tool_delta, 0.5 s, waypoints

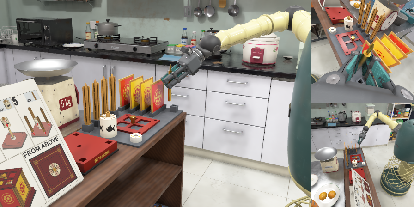R 56 316 1243, -75 60 -28, -36 0 93, 12. Base. Camera 468, 0 31 95, 100 -1 0

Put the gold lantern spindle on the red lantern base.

R611374609491500507488 B500500500
